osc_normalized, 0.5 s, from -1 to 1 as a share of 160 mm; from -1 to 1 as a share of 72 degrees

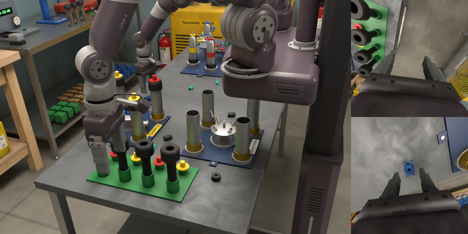R 582 -233 61, 0 -1 -100, 28 96 -1, 52. L 305 472 230, 0 0 -100, -11 99 0, 74. Base. Camera -102 1000 681, 36 -80 -48, -92 -38 -6

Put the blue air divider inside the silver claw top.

[-0.005, -0.008, -0.237, 0.000, -0.001, -0.007, 0.43, 0.000, 0.000, 0.000, 0.000, 0.000, 0.000, -0.58, 0.000, 0.000, 0.000]
